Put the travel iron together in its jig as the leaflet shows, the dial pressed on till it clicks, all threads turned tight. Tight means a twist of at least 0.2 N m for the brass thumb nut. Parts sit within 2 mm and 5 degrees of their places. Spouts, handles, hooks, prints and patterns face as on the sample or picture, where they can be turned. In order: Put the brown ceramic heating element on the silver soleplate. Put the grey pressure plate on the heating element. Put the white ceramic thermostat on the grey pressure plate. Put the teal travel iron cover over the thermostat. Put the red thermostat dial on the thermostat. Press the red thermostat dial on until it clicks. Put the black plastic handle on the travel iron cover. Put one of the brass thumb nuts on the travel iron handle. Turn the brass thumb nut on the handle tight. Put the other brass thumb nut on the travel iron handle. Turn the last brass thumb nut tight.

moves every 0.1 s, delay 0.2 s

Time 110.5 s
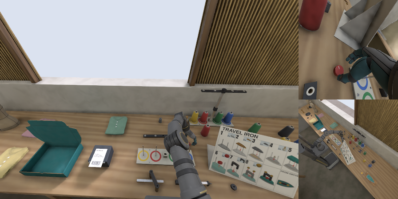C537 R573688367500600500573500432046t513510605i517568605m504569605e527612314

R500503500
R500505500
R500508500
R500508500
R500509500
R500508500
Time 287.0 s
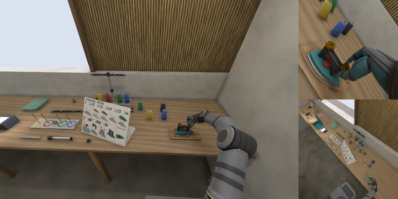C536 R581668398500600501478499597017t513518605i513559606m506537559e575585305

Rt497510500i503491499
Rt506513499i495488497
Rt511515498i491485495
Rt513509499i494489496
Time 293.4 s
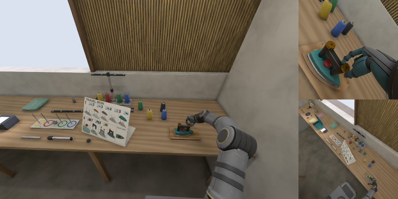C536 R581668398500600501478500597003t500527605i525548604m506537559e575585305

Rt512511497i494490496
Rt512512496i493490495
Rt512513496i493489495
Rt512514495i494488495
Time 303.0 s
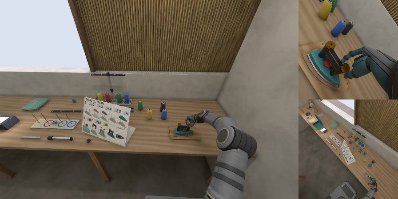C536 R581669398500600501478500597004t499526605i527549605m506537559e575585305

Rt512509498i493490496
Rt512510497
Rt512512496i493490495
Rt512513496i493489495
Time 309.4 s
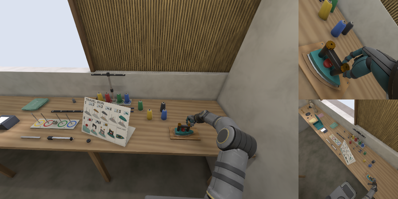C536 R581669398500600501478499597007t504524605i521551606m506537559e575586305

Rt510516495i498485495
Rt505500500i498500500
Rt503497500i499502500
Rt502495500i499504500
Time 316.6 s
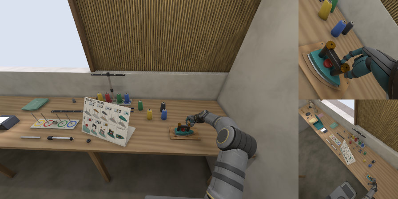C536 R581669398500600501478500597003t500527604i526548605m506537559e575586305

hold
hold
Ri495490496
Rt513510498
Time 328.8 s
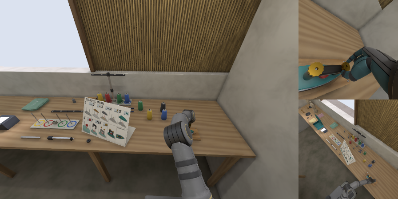C536 R578668396500600501573499569015t511523603i513564605m505538553e527588313

Rt501485500i500510499m500499504
Rt501489500m500499504
Rt501492499i501504499
Rt500493499
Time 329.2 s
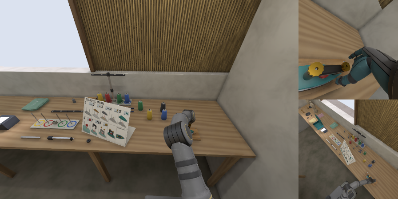C536 R578668396500600501573499568049t512500605i512585605m505537560e527588313

Ri500504499
hold
hold
R500494499
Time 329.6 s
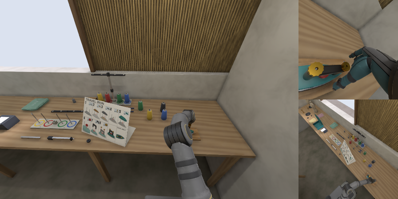C536 R578668396500600501573499568060t513489603i513589604m505536562e527588313

R500484498
R499471493
R497461485
R495459477
R493463471
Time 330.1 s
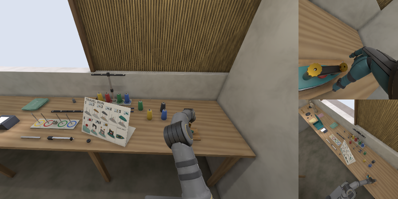C536 R578664395500600501573499568060t513489603i513589604m505536562e527586312

R493473471
R495482475
R497490483
hold
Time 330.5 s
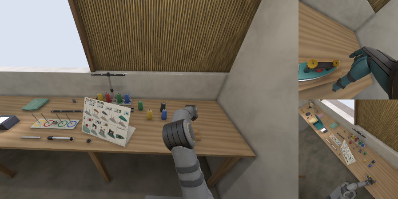C536 R576652388501600501573499568060t513489603i513589604m505536562e524576304

hold
hold
hold
hold
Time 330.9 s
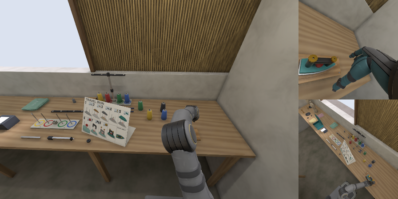C536 R575649384500600501573499568060t513489603i513589604m505536562e523572301

hold
hold
R501502500
hold
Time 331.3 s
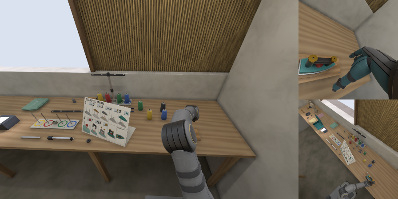C536 R575649384500600501573499568060t513489603i513589604m505536562e523572300

hold
hold
hold
hold
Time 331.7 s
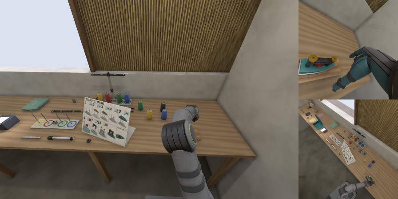C536 R575649384500600501573499568060t513489603i513589604m505536562e523572300

done
